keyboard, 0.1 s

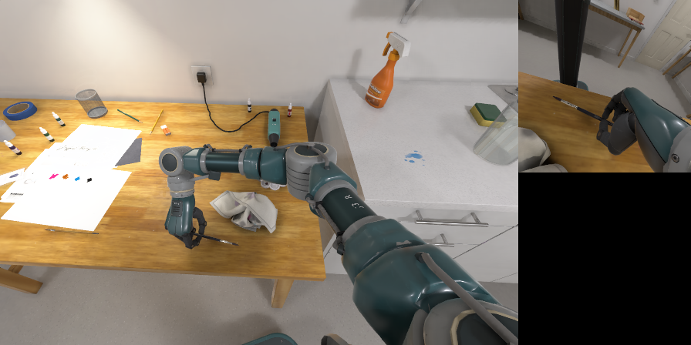R -161 592 261, 26 96 -8, -27 0 -96, 0, tips 18 36 106, 19 53 108, 7 44 66, -10 42 59, -21 41 53. Base. Head -17 50. Camera 615, 0 77 64, 100 0 0

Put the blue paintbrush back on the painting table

> f5 middle 0 0 1 ring 0 0 1
